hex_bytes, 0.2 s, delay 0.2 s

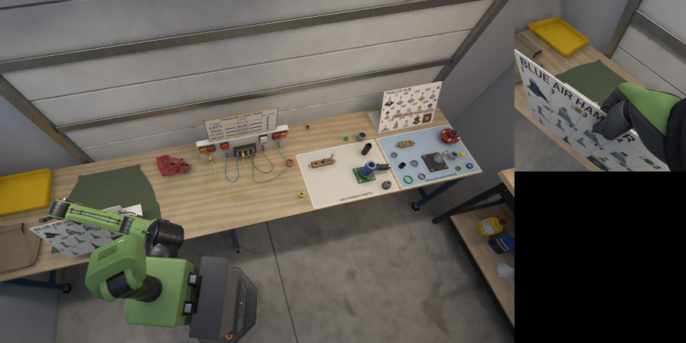R -858 1276 392, 0 94 -35, -37 33 87, 0, tips 16 38 124, 21 51 125, 5 49 123, -13 47 121. Base. Camera 1600, 0 89 46, 100 0 0

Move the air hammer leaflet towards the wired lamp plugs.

8037FC802800800800FFF8008008008008008008008008008008008005C17EB8F9
